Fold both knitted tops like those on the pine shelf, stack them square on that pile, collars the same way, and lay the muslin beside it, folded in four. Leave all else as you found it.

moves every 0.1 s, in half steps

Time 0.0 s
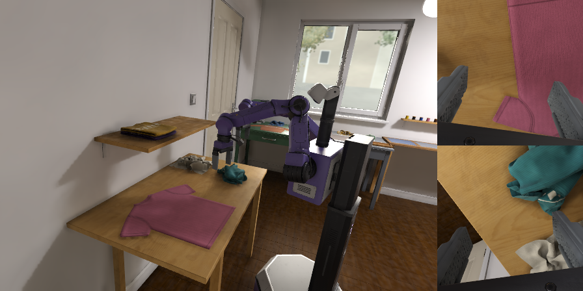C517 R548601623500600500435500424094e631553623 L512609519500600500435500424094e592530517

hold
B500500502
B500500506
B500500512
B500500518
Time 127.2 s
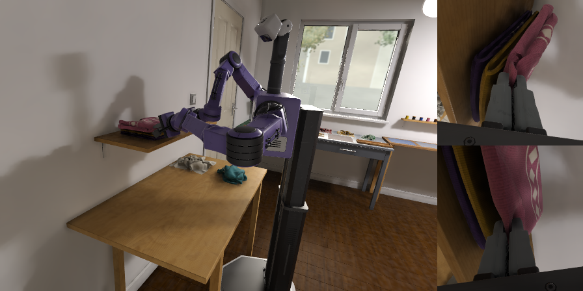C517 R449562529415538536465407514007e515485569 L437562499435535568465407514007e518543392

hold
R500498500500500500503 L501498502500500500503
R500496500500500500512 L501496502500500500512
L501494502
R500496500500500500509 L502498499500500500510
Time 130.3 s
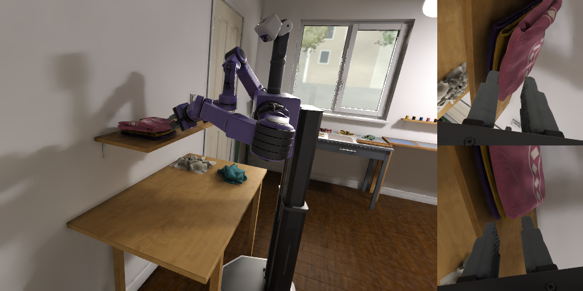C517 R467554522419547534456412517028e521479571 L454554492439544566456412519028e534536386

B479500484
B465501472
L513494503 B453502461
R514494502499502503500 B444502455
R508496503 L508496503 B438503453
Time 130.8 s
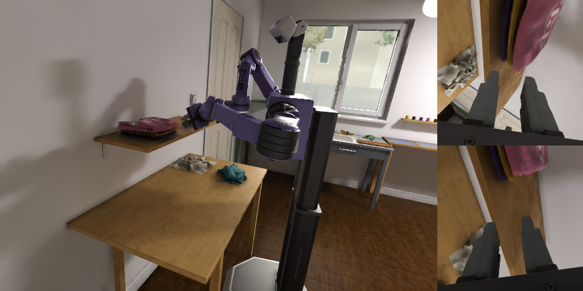C517 R487554531423547542458412522028e546479573 L471554502447544572459412523028e539536388

B438503452
B443502455
B451502463
B462501471
L494502501 B477501482
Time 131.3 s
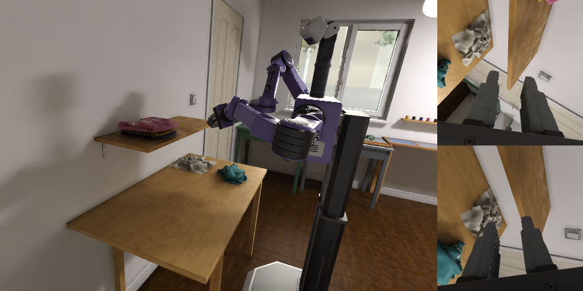C517 R516554538429547553463412528028e582479572 L496554512457544579463412529028e547536390

R491504500 L493504499
hold
hold
hold
R506498499500498500500
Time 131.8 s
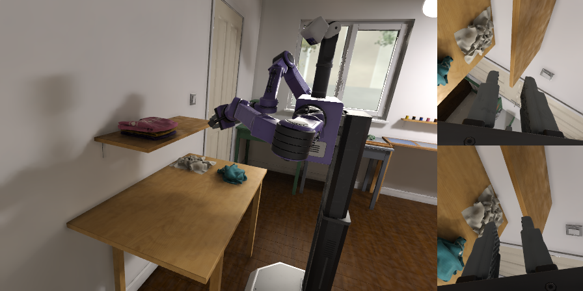C517 R519555538431547555463412529028e585480571 L498555513459544580463412529028e548536389

R509496500
L503498501
hold
hold
hold
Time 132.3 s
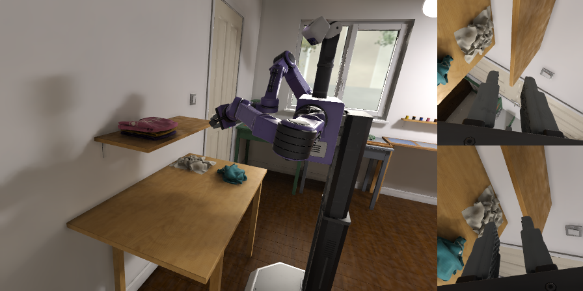C517 R519554538430547554463412529028e585479571 L499554513459544580463412529028e548536389

hold
hold
R500504500 L500504500
R498514501e500514500 L498514501e500514500
R498528501e500528500 L498528501e500528500
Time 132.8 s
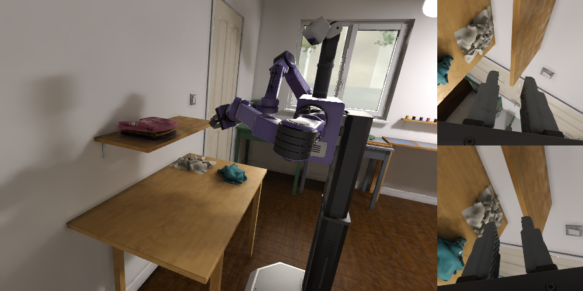C517 R520555538430547554463412529028e585480571 L499555513459544580463412529028e548536389

R500542500e501542502 L500542500e500542500
R502552499e497548499 L500552500e500548500
R502560499e495554498 L502560499e502550499
R500556500e497552499 L500556500e500550500
R500554500e499550498 L500554500e500550500
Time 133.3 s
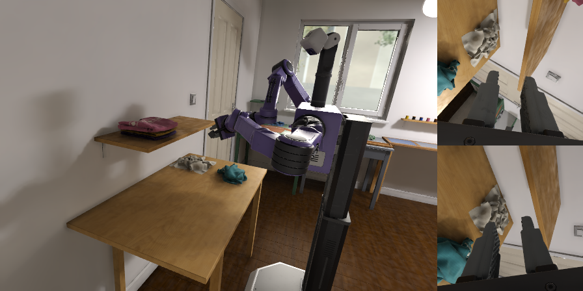C517 R520567538430547554463412529028e584491571 L499567513459544580463412529028e548547389

R501550502e500548500 L501550502e500550500
R501548502e501548502 L503548501e500548500
R501546502e501548502 L503546501e500548500
R500546500e500548500 L500548500e500548500
R500548500e500548500 L500548500e500548500
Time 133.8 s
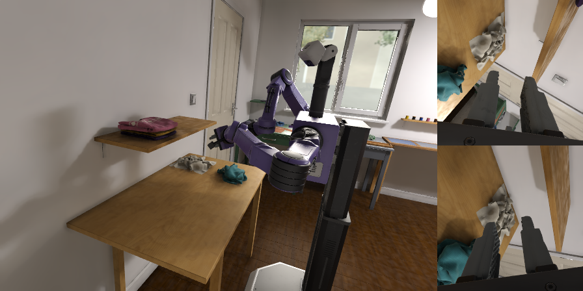C517 R520577538430547554463412529028e584502571 L499577513459544580463412529028e548558389

R500548500e500548500 L500548500e500548500
R500548500e500548500 L500546500e500548500
R500546500e500548500 L500546500e500548500
R500544500e501548502 L500546500e500548500
R500546500e501548502 L500546500e500548500
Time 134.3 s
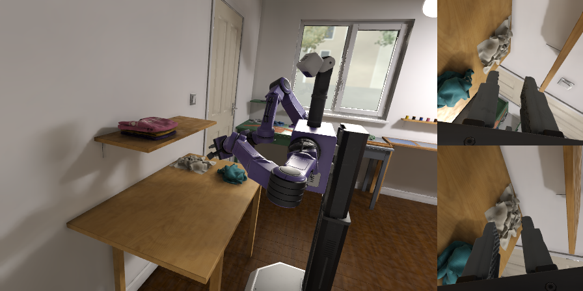C517 R520589538430547554463412529028e584513571 L499589513459544580463412529028e548569389

R500546500e503548501 L500544500e500548500
R500540500e505544502 L500538500e498548501
R500526500e506534504 L501526502e498538501
L501512502
hold
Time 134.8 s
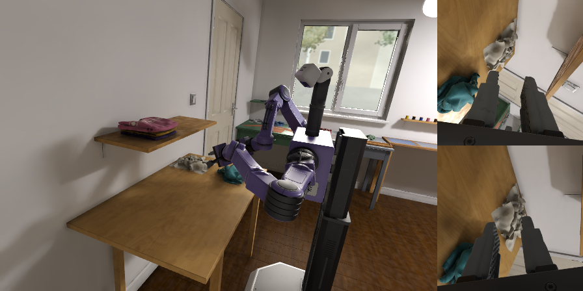C517 R519597538430547554463412529028e585522572 L499596513459544580463412529028e548578389

hold
hold
R504502503499498498505 L500502500499500498504
R511500513500490491500 L500502504493496495500
R521500525500480482508 L503502510487492488505
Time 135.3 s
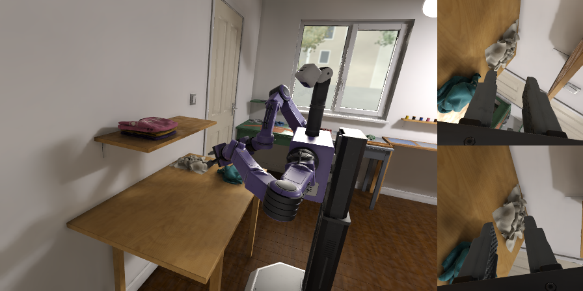C517 R521596539430549552459413527037e585522573 L499597513459547578461413531038e547578390

R529498535502474477500 L504502516481490485500
R530500537501472475504 L504502518480490483504
R529500535503472474500 L504502516480490483500
R529500535502472472505 L504502513480490483505
R530498534502474472500 L504502513481490485500
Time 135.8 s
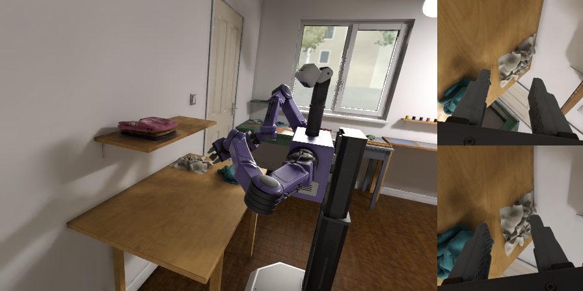C517 R527596546431561538439422516046e593522593 L500597516460561568448424539046e536579398

R529498535500474473504 L504502516481490485504
R529498535501472475500 L504502516480490483500
R529500535501472475505 L504502516482490482505
R529498535501472475500 L504502516482490482500
R529498535502474472504 L504502513480490483504
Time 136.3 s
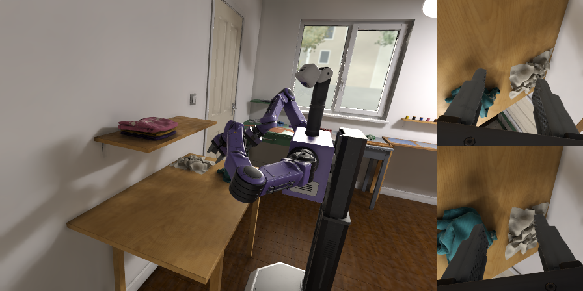C517 R534596555439576522422438498059e605527611 L501598520465577554435439545059e526577408

R529498535502474472500 L504502513480490483500
R529500535502472472505 L504502516480490483504
R529498535501472475500 L504502516481488485500
R529498535501472475504 L503502514481490485505e473480554
R529498535501474475500 L503502514481490485500e476482550
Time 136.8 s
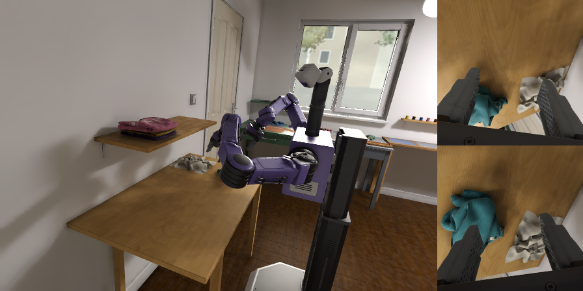C517 R541595563452587511413455479068e616534623 L502598523472588538424455547068e519572420

R530498534502472472504 L503502514480490483504
R529498535502472472500 L504502516482490482500
R529500535502472472505 L505502515482490482505
R529498535503474474500 L504502513480490483500
R530498534503472474504 L503502514481490485504
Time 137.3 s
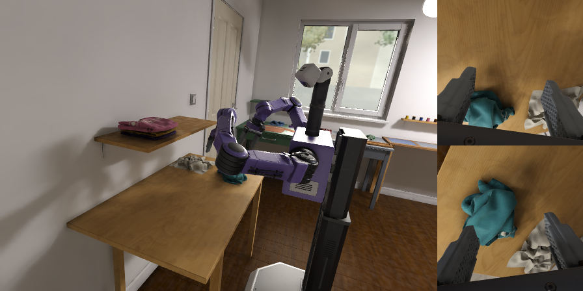C517 R548595571470595504412474459081e623539628 L502599527482596522415474546081e515566432

R529498535503472474500 L503502514481490485500
R529498535500472473505 L503502514483490484505
R529498535500474473500 L503502514480490483500
R529500535502472472504 L503502514480490483504e496480551
R528500533503472474500 L505502515480490483500e497482553
